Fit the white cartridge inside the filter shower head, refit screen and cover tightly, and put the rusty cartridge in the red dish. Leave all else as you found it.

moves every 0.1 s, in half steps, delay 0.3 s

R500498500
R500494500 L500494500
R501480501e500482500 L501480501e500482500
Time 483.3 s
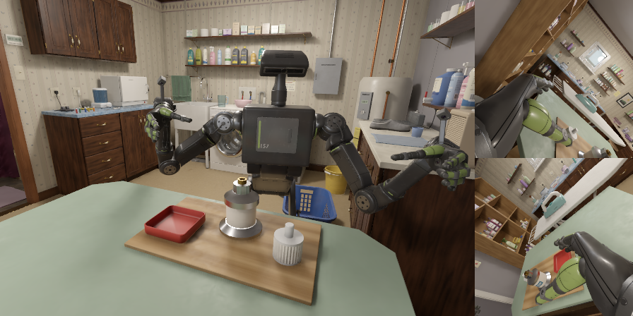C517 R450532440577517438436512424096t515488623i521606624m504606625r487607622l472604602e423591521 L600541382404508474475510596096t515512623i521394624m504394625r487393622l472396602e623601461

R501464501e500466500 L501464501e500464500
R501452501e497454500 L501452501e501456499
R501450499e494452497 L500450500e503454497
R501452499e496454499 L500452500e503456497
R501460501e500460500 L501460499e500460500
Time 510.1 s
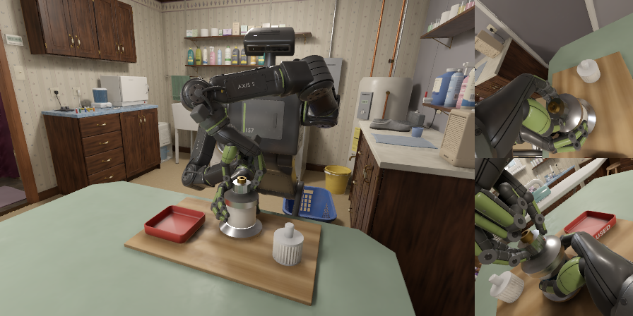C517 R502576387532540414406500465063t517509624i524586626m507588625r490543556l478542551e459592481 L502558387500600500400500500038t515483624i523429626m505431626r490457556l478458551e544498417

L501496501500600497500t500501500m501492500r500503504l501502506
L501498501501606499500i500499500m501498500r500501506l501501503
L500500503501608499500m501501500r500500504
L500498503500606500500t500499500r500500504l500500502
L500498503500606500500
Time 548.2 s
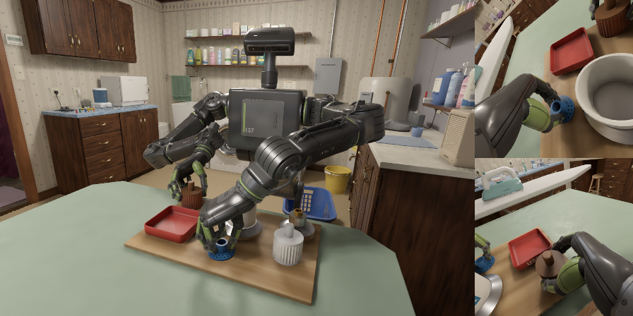C517 R467577414526567430406500465052t515513624i524580625m506580625r490543556l478542551e419574494 L491582363500600500600500498017t516472624i523438625m507442625r490457556l478458551e575523404

Rt500491500i500511500m500510500r500499502l500499501 L500474503t499508500i500491499m500487500r500501502l500501501
R500490503t500479499i500521500m500521500r500497503l501497503 L500450503i500491499m500487500r500503503l500502505
R500472506t500483499i499514500m500516499r500499505l501498505 L501434501t499502500i501495500m500492501r500502506l500501504
R499454510t500492499i500508499m500509499r500499504 L504428501m500498500r500501504l500501503
R498442511l500500502 L513428501l501501504e503462503
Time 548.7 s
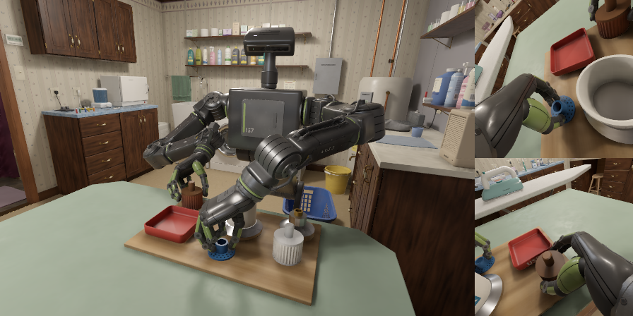C517 R467577414526567430406500465063t515508625i524585625m506585626r490543556l478541551e420574494 L491580363500600500600500498028t516477625i523432626m507436625r490457556l478459551e575522404

R503436508i500501500r500500502l500500502 L524434501i500501500r500500502l501501504e513462504
R525448496496500499500r500500502 L540454499
R550464484490500496500r500500502e535496448 L555472497r500500502
R568484474486500495500r500500502l500500502e549506447 L564490497r500500502l500500501
R578498469484500496500r500500502e556514451 L564498497r500500502
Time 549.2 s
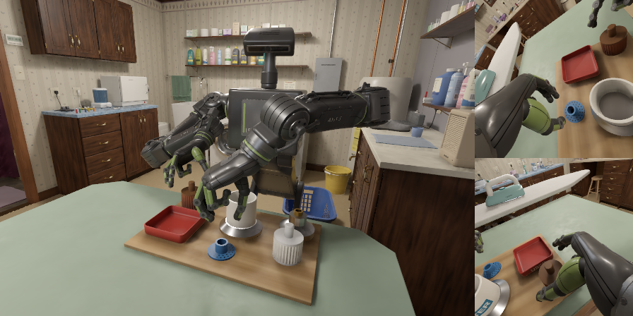C517 R467563415526566430406500465094t515492624i524602625m506601625r490541562l478539557e421570486 L495560363500600499600500498037t515479625i524427626m507428625r490460562l479461558e579512405

R581504466486500495500r500500502e559516454 L562502498501500499500r500500502
R578504466484500493500l501500501e561514461 L562500498
R567510472481500494500e550518479 L562502498
R553516481481500494500e534520493 L559502498
R529520492483500492500 L551500498
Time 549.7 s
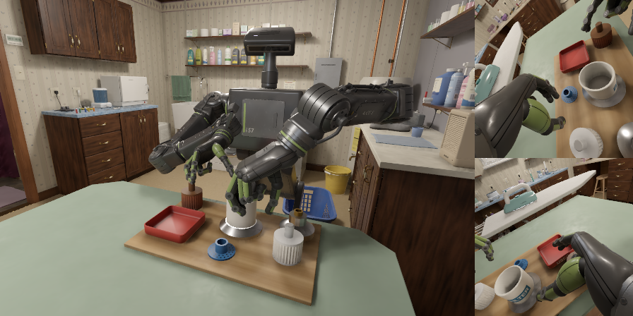C517 R485561408528557423406500465094t515492624i524601626m506601625r490541565l478539559e433572474 L510559361500600500600500498037t515479625i524428626m507428625r490460565l478461559e591511406

R507520501484500493500 L540500499
R497514503490498496500 L521500501
L506498503
hold
hold
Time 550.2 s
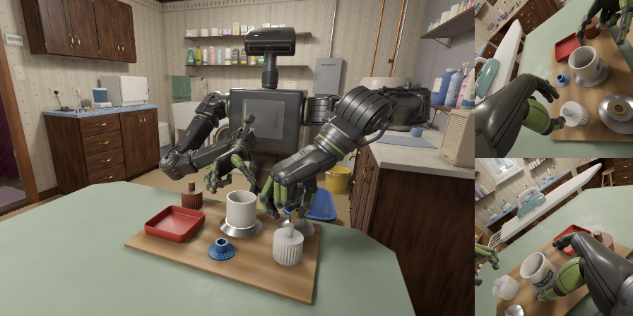C517 R497565402531541414406500466094t515492624i524601626m506601625r490541566l479539560e440577474 L526560360500600500600500498037t515479625i524428626m507428625r490460566l478461559e603513409

hold
hold
R496496504
L497496503
hold
L500496503
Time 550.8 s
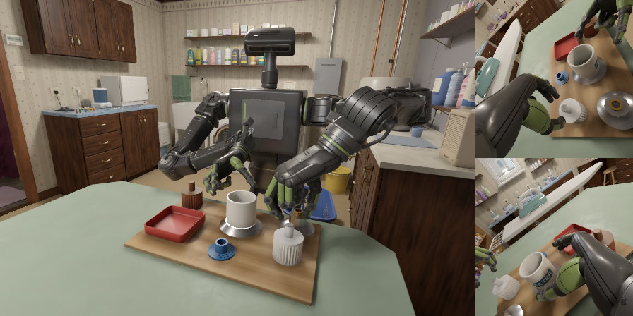C517 R497565402532541415406500465094t515492624i524601626m506601625r490541566l479539560e440577474 L526560360500600500600500498037t515479625i524428626m507428625r490460566l478461559e603513409

hold
R500500500 L500498503
R505512486 L497504506
R509526470 L497512509
R512528464 L499516507
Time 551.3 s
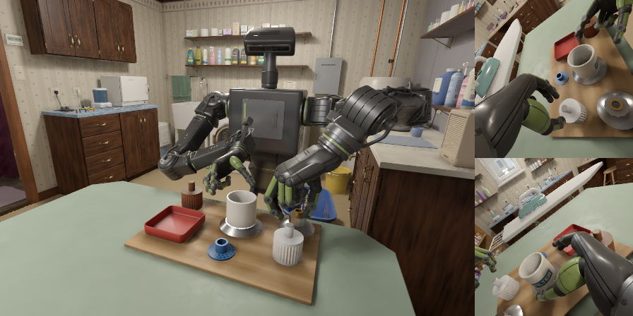C517 R496565402532541415406500465094t515492624i524601626m506601625r490541566l479539560e440577474 L526560360500600500600500498037t515479625i524428626m507428625r490460566l478461559e603513409

R513526466e515500490 L499516504
R512520467e515498487 L499518504
R510516469e517498488 L497522506
R512514470e518498490 L499522504
R510512474e515498490 L499520504
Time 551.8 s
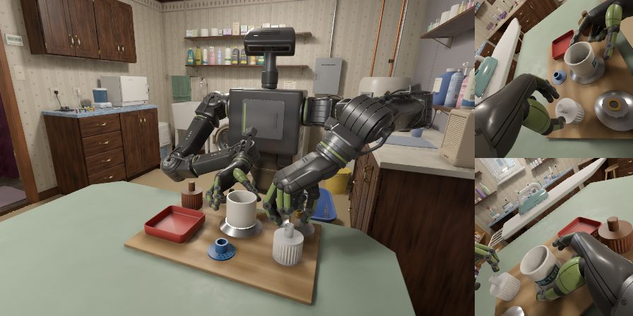C517 R500573392532541415406500465094t515492624i524601626m506601625r490541566l479539560e444578473 L526564361500600500600500498037t515479625i524428626m507428625r490460566l478461559e604515409

R505504486 L499512504
hold
Rr500499501 L499496501
hold
Lt500495500i500506500m500504500
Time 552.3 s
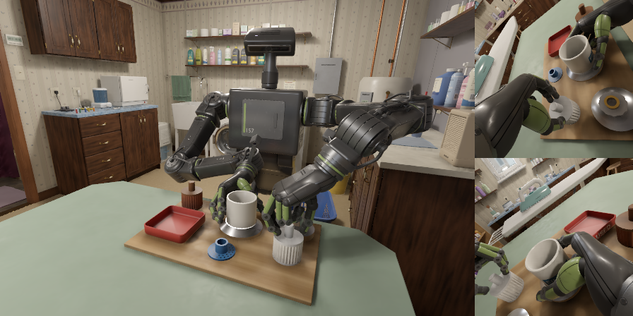C517 R502576387532541415406500465094t515492624i524601626m506601625r490541566l479539560e447578471 L526569361500600500600500498037t515479625i524428626m507428625r490460566l478461559e604517409

hold
Lt500495500i500506500m500504501
Lt499495500i500506500m500504500
Lt499496500i500506500m500505500
Lt500495500i500506500m500506500
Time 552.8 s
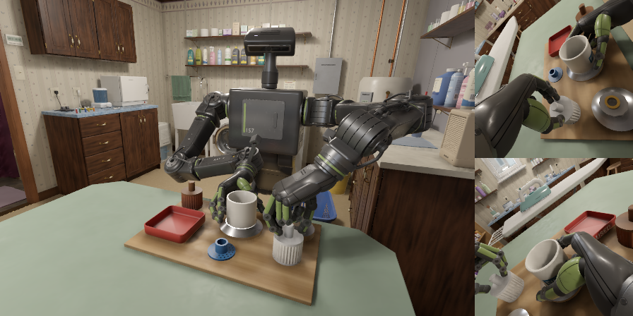C517 R502575387532541415406500465094t515492624i524601626m506601625r490540566l479539560e446578471 L526569361500600500600500498028t516475625i524433626m507432625r490460566l478461559e604517409

Lt500495500i500506500m500505500
Lt500495500i500506500m500505500
Lt500500499i500502500m500505500
Li500501499m500505500
Lt500495499i499505498m500501499
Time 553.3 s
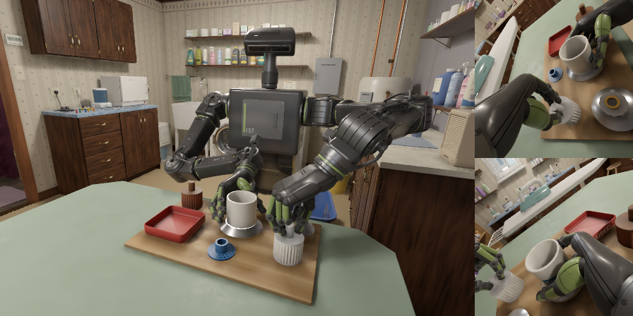C517 R502575387532541415406500465094t515492624i524601626m506601625r490540566l479539560e446578471 L526569361500600500600500498013t515469625i524441626m507440625r490460566l478461559e604517409

Lt501487497i499507498m499502498r500500499l500499499
Lt501483496i499508498m499503498r500500497l501500497
Lt502485496m499505498l501499497
L499492501i498508497r500500497
L499470501i497509497m500506497r500500497l501500498
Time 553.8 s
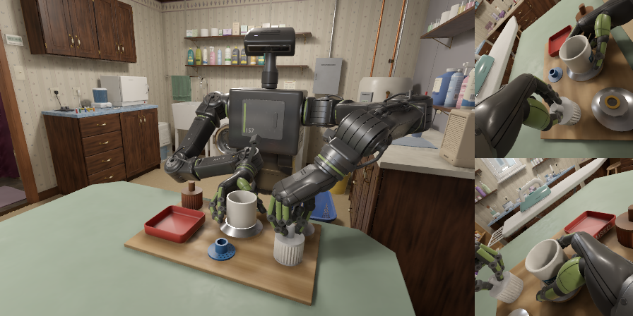C517 R502575387532541415406500465094t515492624i524601626m506601625r490540566l479539560e446578471 L526569361500600500600500498011t514468624i524443626m506442625r490460565l478461559e604517409

L497444503l500500498
L499424504r500500497l500500498e496466504
Rr500501500 L496416507t502485495l500500498e489458503
L485416516500504500500t502484495i498510496m500507497r500499497l500499498
L473426532500508500500t503482494i498511496l500499498
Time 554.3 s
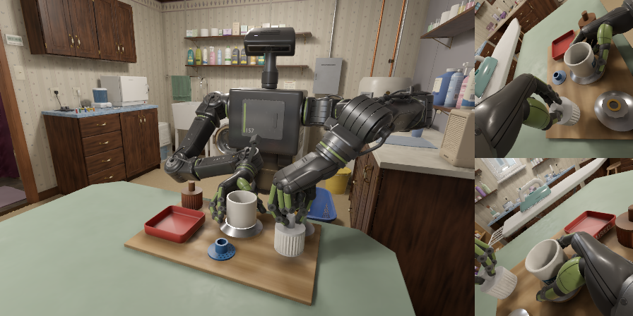C517 R502575387532541415406500465094t515492624i524601626m506601625r490540566l479539560e446578471 L526561361500600500600500498010t514467624i524443626m506442625r490460561l479460555e604515409

L454450550500514500500
L440476564500518500500r499499499l500499499
L433492572500522500500r499499499l500499499e472488495
L433496572500522500500e469488495
L441498566500518500500e467492494
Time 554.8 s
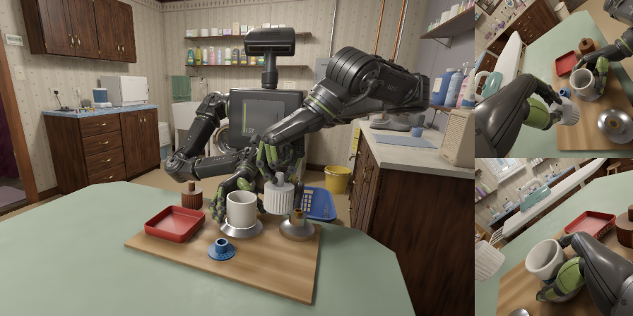C517 R502575387532541415406500465094t515492624i524601626m506601625r490541566l479539560e446578471 L517544371500600500599500488009t515467624i525443626m506442625r490459557l478459552e599506409

L454502552500514500500r500499499e470496494
R500498503500502500500 L469506536500510500500
L484510520
L493508507
hold
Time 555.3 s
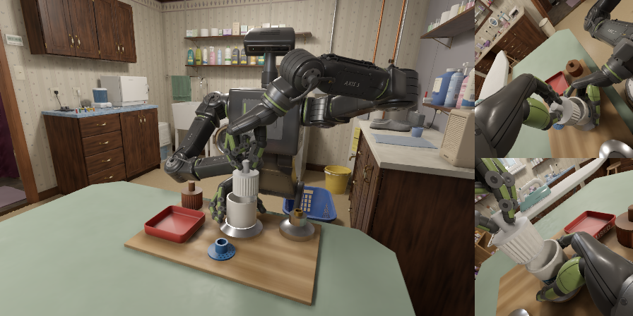C517 R502575387532541414406500465094t515492624i524601626m506601625r490541566l479539560e447578471 L503544386500600500596500473009t515467624i525443626m506442625r490458556l478458551e593503408

L500498503500502500500
hold
hold
L499504501
L497514500
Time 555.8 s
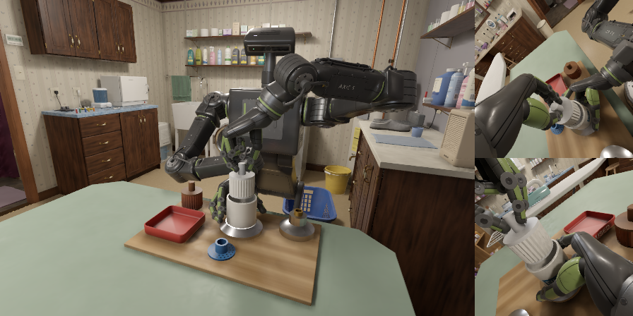C517 R502576387531541414406500466094t515492624i524601626m506601625r490541566l479539560e447578470 L502546387500600500596500471009t515467624i525443626m506442625r490457556l478458551e591504408

R499498501 L497518500
L497518503
L499524504
L500530503
L500536500t503483494i497512495
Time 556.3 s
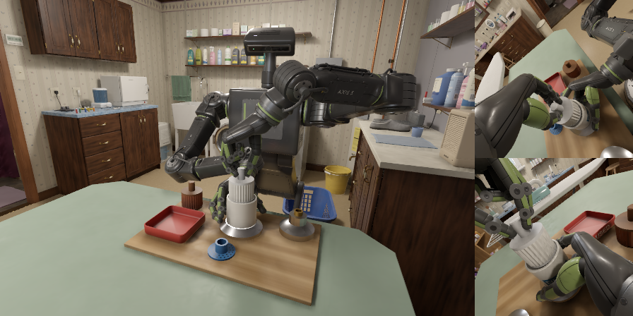C517 R502576387531541414406500466094t515492624i524601626m506601625r490541566l479539560e447578470 L502550387500600500596500471009t515467624i525443626m506442625r490457556l478458551e591506407

L499538501e504514498
L500536503e500512497
L500530503e500514497
L499522501e501512499
L499516501
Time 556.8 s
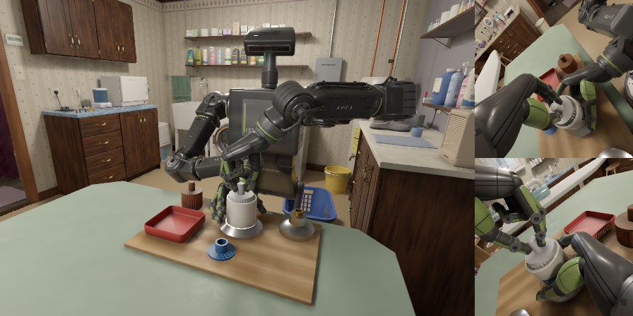C517 R502576387531541414406500466094t515492624i524601626m506601625r490541566l479539560e447578470 L502559387500600500596500471009t515467624i525444626m506442625r490457556l478458551e592510407

L497508503
L499504504
L500504503500500500500
hold
Lt502486496i497508497m500505498
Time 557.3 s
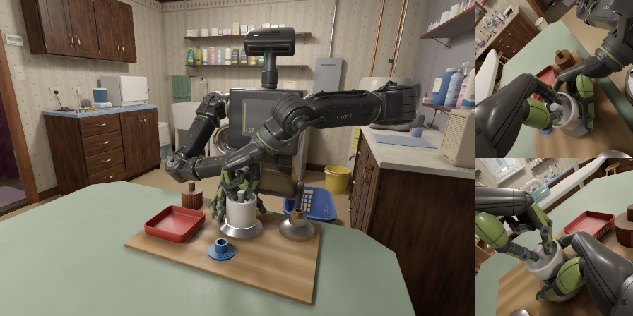C517 R502575387531541414406500466094t515492624i524601626m506601625r490541566l479539560e447578470 L502564387500600500596500471009t515467624i525445625m506443625r490457556l478458551e592512406

Lt501495499i499503499m500502499
Lt500501500i500499500m500499500
L499502501t500503500i500497500m500497500
L499498501t500505500i500495500m500495500
L500482503t501509499i500487499m500490500r500500503l501502502
L499466501t501505500i499489500m500489501r500501504l501503503
L496460496500498500500t500501500i499494500m500494501r500502507l500502505
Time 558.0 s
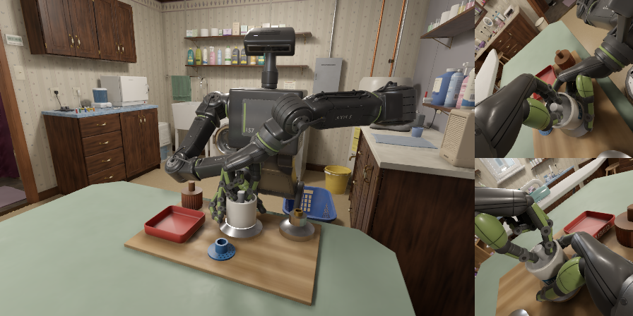C517 R502576387531541414406500466094t515492624i524601626m506601625r490541566l479539560e447578471 L502564386500600500596500471013t514470624i525442626m506441625r490457556l478458551e592513406

L491464486500496500500m500499500r500501504
L480474462500488500500t500499500r500500503l500500502
L471482437500478500500m500501500r500500502l501500502e455490496
L464494425500472500500r500500502e442494495
L462502421499472499500r500500502l501500502e435504496
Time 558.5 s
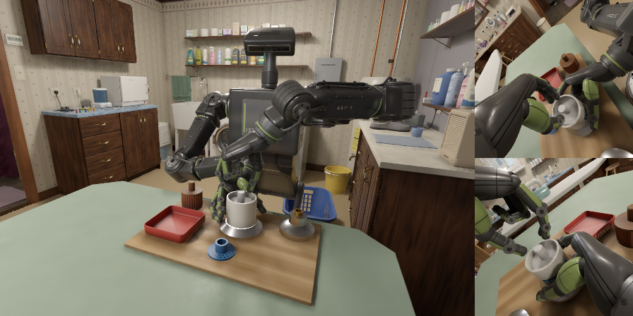C517 R502575387531541414406500466094t515492624i524601626m506601625r490541566l479539560e447578470 L500556383500600500597500474029t515475624i524431625m506431625r490459562l478461556e589510406

L471524440499480499500l500500502e446518496
L482544461497486500500r500501501e464528494
L492560482r500501501e486532495
L498564496499498501500e497536494
L500554503e501532496
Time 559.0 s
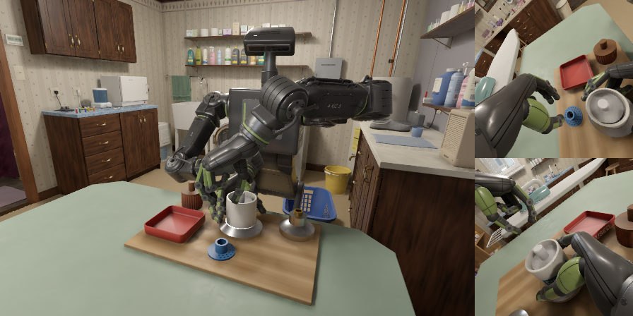C517 R502576387531541414406500466094t515492624i524601626m506601625r490541566l479539560e447578471 L492557366500600501600500494029t515475624i524431625m506431625r490459565l479461559e576510405

L500538503e497518497
L499518504e499510499
L499504504
hold
hold
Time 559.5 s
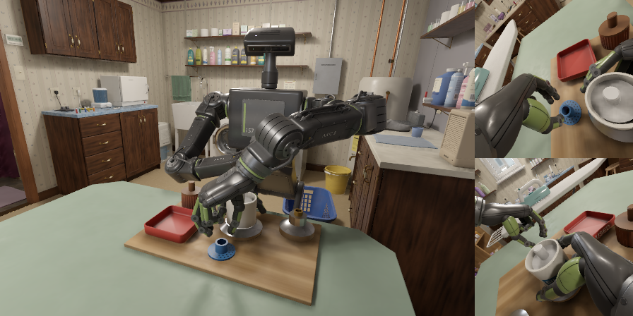C517 R502576387531541414406500466094t515492624i524601626m506601625r490541566l479539560e447578470 L491573363500600500600500497029t515475624i524431625m506431625r490460566l479461559e575518404

L502502504t500502500i500498500m500498500
L504508507
L506514505
L504516504
L502516504
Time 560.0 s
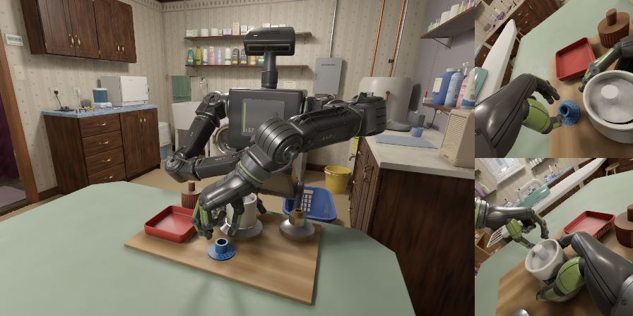C517 R502576387531541414406500466094t515492624i524601626m506601625r490541566l479539560e447578471 L491574363500600500600500497029t515475624i524431625m506431625r490460566l479461559e575519404

L500516503
L499516501
L497514503
L499508504
hold
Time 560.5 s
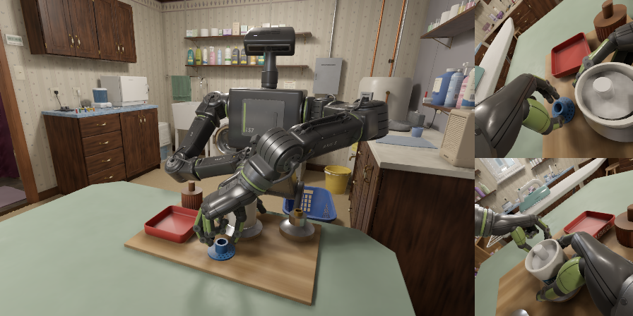C517 R502576387531541414406500466094t515492624i524601626m506601625r490541566l479539560e447578471 L492579364500600500600500497033t515477624i524429625m506429625r490460566l479461559e576521404

hold
hold
Lt500495500i500505500m500505500
hold
Lt500495500i500505500m500505500
Lt500496500i500505500m500505500
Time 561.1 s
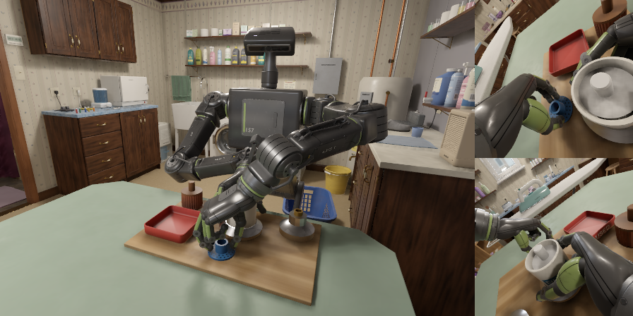C517 R502576387531541414406500466094t515492624i524601626m506601625r490541566l479539560e447578471 L492581364500600500600500497030t515476624i524431625m506430625r490460566l479461559e576523404

Lt500501500i500506500m500505500
Lt501495499i499503499m500502499
Lt502483495i498506498m500506497r500500498l500499498
Lt503472490i498510496m499510495r500500497l501500497
L499486501t503472489i498513495m499512494r500500497l501499497
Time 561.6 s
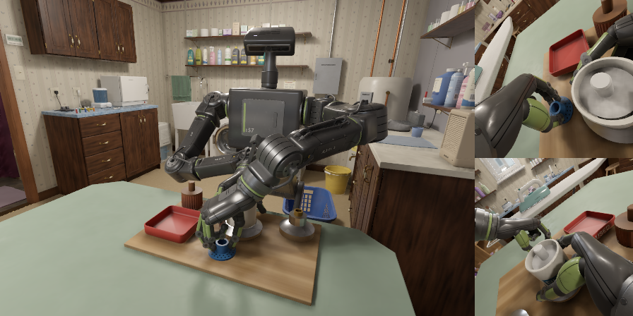C517 R502576387531541414406500466094t515492624i524601626m506601625r490541566l479539560e447578471 L492581364500600500600500497022t515474625i524437626m506437626r490460566l479461559e576523404

L499464501t502473490i498515495m499513494r500500497l501499497
L500440503r500500497e499470501
L500426503r500500497l500500498e499462504
L500420503r500500497l500500498e497460506
L500418506e493460504
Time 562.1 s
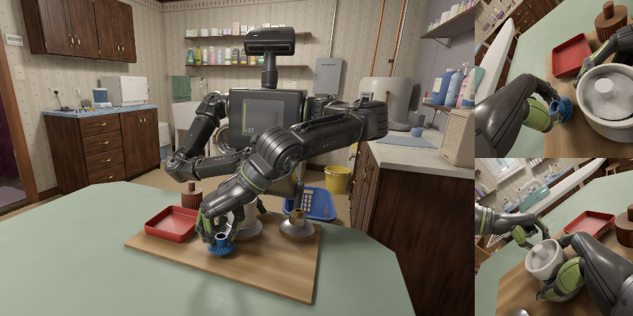C517 R502576387531541414406500466094t515492624i524601626m506601625r490541566l479539560e447578471 L492576364500600500600500497018t516470624i524436625m505437625r490460562l479460555e576521404

L505424515500504500500r500499497l500499498e503464506
L512436534500510500500
L523454554500516500500
L532478571501524499500t501474490r499499499l500499499
L532494574501526499500e548494507
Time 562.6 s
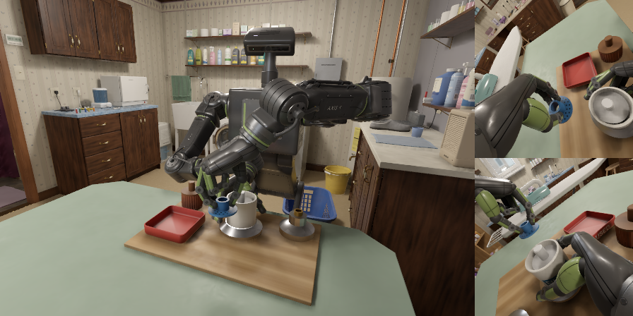C517 R502575387531541414406500466094t515492624i524601626m506601625r490541566l479539560e447578471 L493554367499600500600500494018t515470624i524436625m505437625r490459557l478459552e579508406

L529498568501522499500
L520502552501516499500r500498499
L511508532500510500500
L505510518500506500500
hold
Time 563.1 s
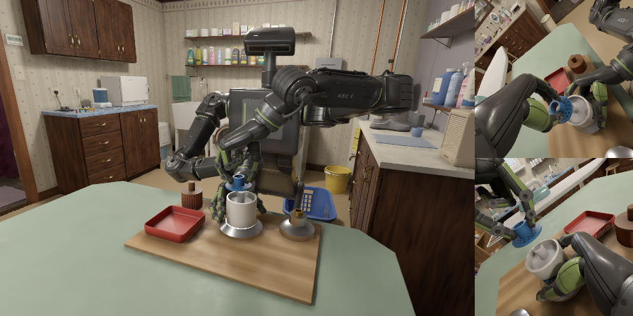C517 R502576387531541414406500466094t515492624i524601626m506601625r490541566l479539560e447578471 L501551384500600500597500475018t515470624i524437625m505437625r490458556l478458551e589506407

hold
hold
L499508501
L499516501
L500518503
L500516503
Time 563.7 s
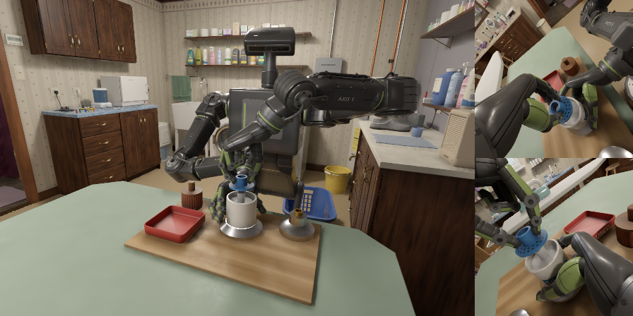C517 R502576387531541414406500466094t515492624i524601626m506601625r490541566l479539560e447578471 L502553386500600500596500471018t515470624i524437625m505437625r490457556l478458551e592508407

L500514503
L499514501
L499514501500500500500
L499512501
L500506503
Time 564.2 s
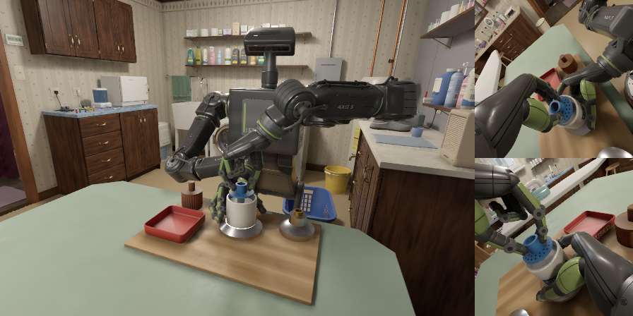C517 R502576387531541414406500466094t515492624i524601626m506601625r490541566l479539560e447578471 L502558386500600500596500472018t515470624i524437625m505437625r490457556l478458551e592511406

L500502503
hold
hold
L500500503t500486496i499507498m501506498
Lt499500500i500501500m500501500
L500498503t500502500i500498500m500498500e497494500
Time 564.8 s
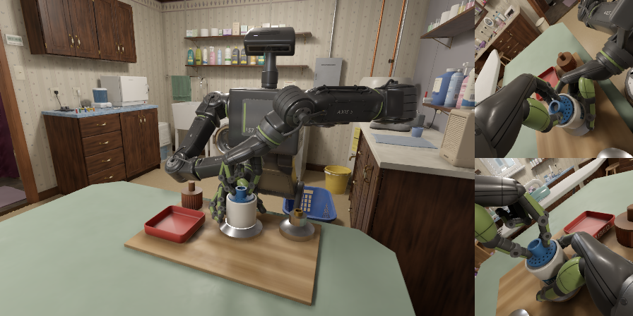C517 R502576387531541414406500466094t515492624i524601626m506601625r490541566l479539560e447578471 L502560386500600500596500472018t515470624i524437625m505437625r490457556l478458551e592511406

L500494503t500504500i500496500m499496500e499492501
L499486501e494492500
L499476501
L500470503i500499500m501499500r500501502l500500502
L500474503i500499500r500502506l501502505
L499484501m501499500r500501504l501503504
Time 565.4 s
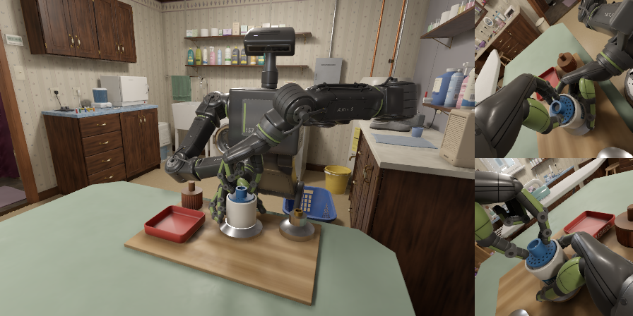C517 R502576387531541414406500466094t515492624i524601626m506601625r490541566l479539560e447578471 L502559386500600500596500472027t514474624i524433626m505433625r490457556l478458551e592510407

Lr500503504l501502504
Lr500502504l500500503
hold
Lt501495500i500506500m501506500r500499503l500500503
Lt501490500m501510500r500499502
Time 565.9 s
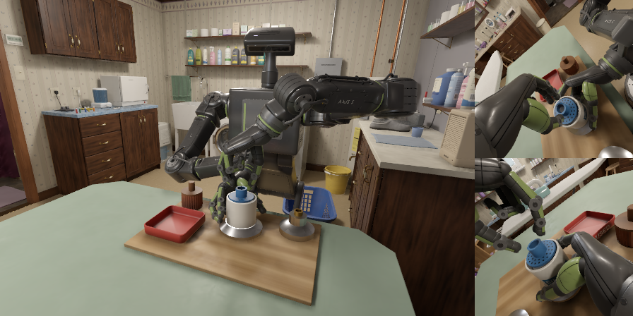C517 R502576387531541414406500466094t515492624i524601626m506601625r490541566l479539560e447578471 L502554386500600500596500471028t514474624i524431626m506431625r490460562l479461556e592508407

Li500506500m500505500
Lt500497501i500506500m500505500
Lt500502500i499501500m500501500
Lt500494498i499504498m500505498r500500499l501500499
L500500503t500499500i500502500m500501500r500500501
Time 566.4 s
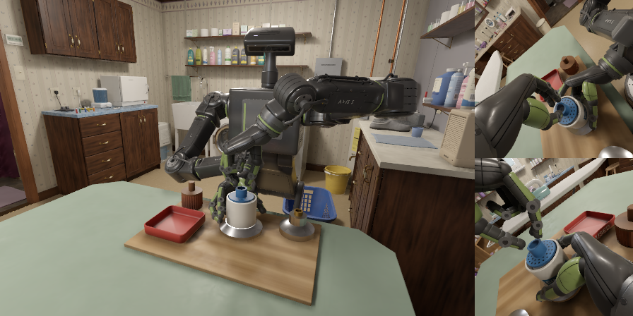C517 R502576387531541414406500466094t515492624i524601626m506601625r490541566l479539560e447578471 L502555386500600500596500471012t515466624i524439626m506439625r490460566l478461560e592508407

Lt501490497i499506498m499505498r500500499l500500499
Lt502482493i498510497m499508496r500500497l500500497
Lt503477490i498512496m499511495
L499500501t502485493i499508497m500507497r500500497
L499506501t499511504i501495501m501493503r500500502l500500502
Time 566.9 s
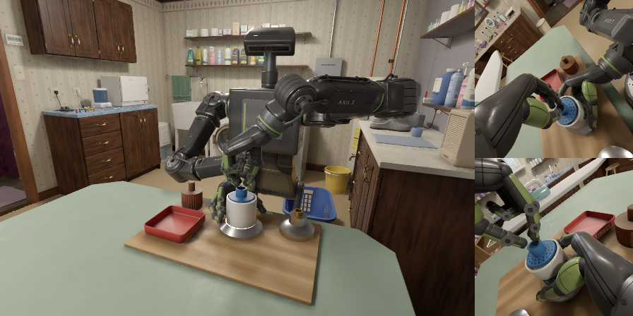C517 R502576387531541414406500466094t515492624i524601626m506601625r490541566l479539560e447578471 L502555386500600500596500472000t516460622i523445624m506444624r490460565l479461559e592508407

L500512503t499511504r500500502l500501502
L500516503m500494503r500500502l500500502
L500516503i500498501r500500502l500500501
L500524503t499505501
L501530501t500505502
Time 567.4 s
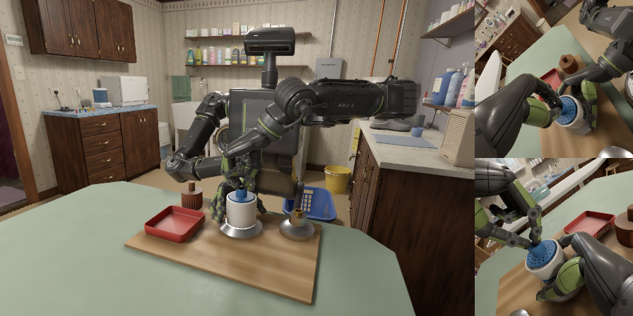C517 R502575387531541414406500466094t515492624i524601626m506601625r490541566l479539560e447578471 L502556386499600500596500472003t515461623i523443624m506443624r490460565l479461559e592509407

L501532501t500506502i501497502m500497502
L503532503t500506502i501496502
L503532503t500507502i501495502
L504538501t500508502m501497501
L504540501i501494502
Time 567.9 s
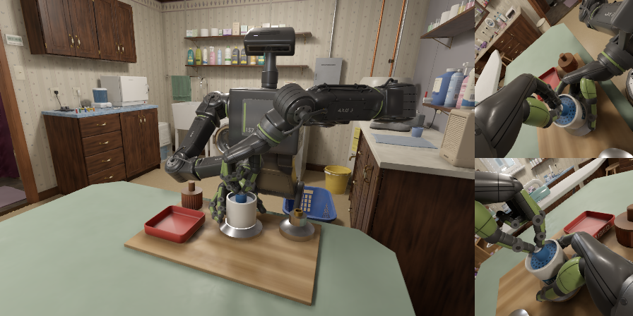C517 R502576387531541414406500466094t515492624i524601626m506601625r490541566l479539560e447578471 L502559386499600500596501472003t515462624i523444625m506443625r490460566l478461559e592511406

Lt500509502i502493502m501497501
hold
Lt499510502i502492502m500497501
Rt500507501i500496500m500494501 L504538501t499516502i502485502m500491501e499506499
L504522501t500531501i502471501m500476501
Rt500506500i500496499m500495500 L504504501t500541499i502463499m500468499
Rt500504500i500497500m500496500 L503482503t500524499i502461498m499476499
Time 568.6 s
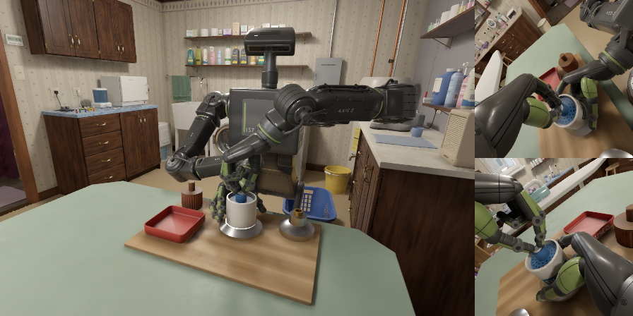C517 R502575387531541414406500466094t515492624i524601626m506601625r490541566l479539560e447578471 L502559386498600499596501472004t515462623i523445625m507442625r490460566l478461559e592512406

Rt500503500i500496500m500496500 L502458504500498500500t500501499i499489499m499496499
Rt500504500i500495500m500495500 L510456504500490500500t501491501i498507502m500506501
Rt500504500m500495500 L519468504500478500500t500492501i499513502
Rt500504500i500495500m500495500 L527482501499462501500e543470518
Rt500504500i500495500m500495500 L533490500497448500500t499498500
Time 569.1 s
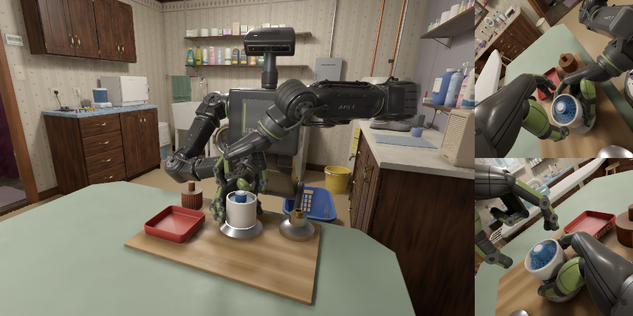C517 R501576386531541414406500466077t515501625i523593626m506593626r490541566l479539560e447578470 L503555386500600500596500473068t515494624i525407624m506413625r490460566l478461559e594508407

R500498503t500504500i500495500m500500499 L535492500500442500500
Rt500499500i501500500m500500499 L537496502500442500500
Rt501521498i499490500m500489498r500500498l500500499 L541498500500440500500
Rt503544491i498478498m500477496r500500497l500500497 L540496502500440500500
Rt505558480i498469495m499469492 L540498502500440500500e525464529
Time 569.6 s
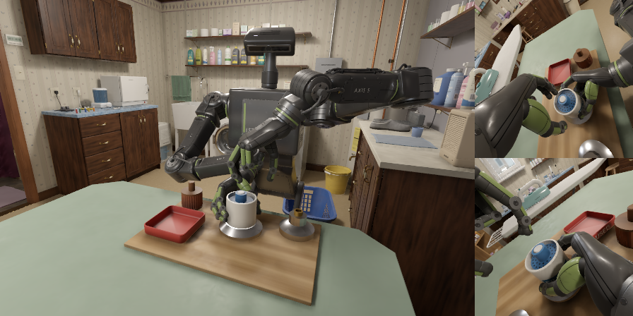C517 R502575387531541414406500466068t515506625i523588625m506589625r490541566l479539560e447578471 L510551385500600500600500510054t515488625i524418625m506418625r490460566l478461559e604501412

Rt505556481i498469495r500500497l501500497 L538498500500442500500
R497500503t505557479i498467494m500467492r500500497 L535500500500442500500
R499502501m500467491l501501498 L535508500500442500500
Rt505557478r500500497l500500498 L535522500499444499500
L535534500500448500500e504512496
